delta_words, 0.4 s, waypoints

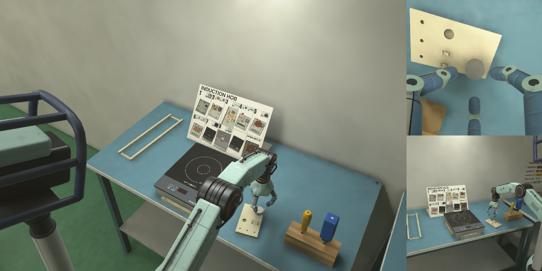R 184 1125 892, 0 100 0, 57 0 82, 52, tips 0 -34 147, 29 17 147, -29 17 146. Base. Camera 1201, -3 64 77, 100 4 0

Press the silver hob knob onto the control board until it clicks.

R down 24 away 1 tipaway 0 open 1t500500500i500500500m500500500 B500500500
